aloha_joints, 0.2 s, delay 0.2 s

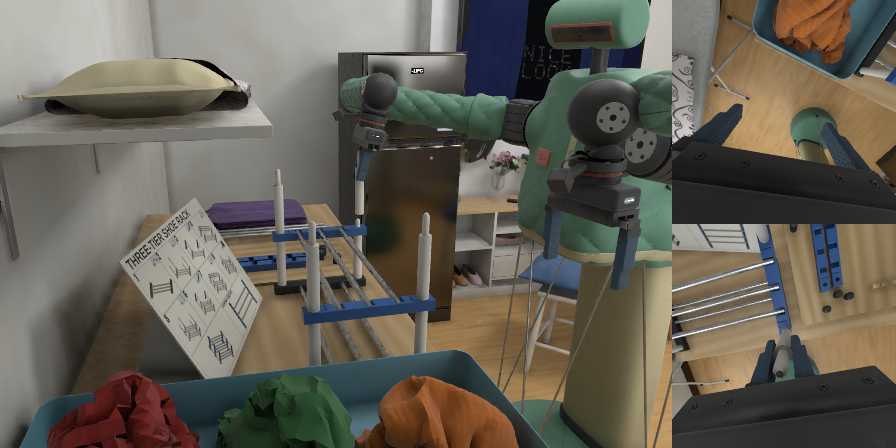R joints 98 46 -84 127 -93 94 -96, 631 -118 298, 24 -1 -97, -5 -100 0, 20. L joints 14 111 -11 123 108 -82 34, 530 563 305, 0 0 -100, 13 -99 0, 110. Torso joints 621. Base. Camera 1060 1151 590, -27 -92 -30, -96 28 -1
[0.238, 1.929, -0.201, 2.139, 1.890, -1.424, 0.593, 1.00, 1.705, 0.802, -1.472, 2.221, -1.624, 1.638, -1.678, 0.19, 0.621, 0.000, 0.000, 0.000]

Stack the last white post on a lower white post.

[0.240, 1.930, -0.202, 2.141, 1.891, -1.424, 0.593, 1.00, 1.676, 0.794, -1.488, 2.218, -1.666, 1.619, -1.673, 0.01, 0.621, 0.000, 0.000, 0.000]
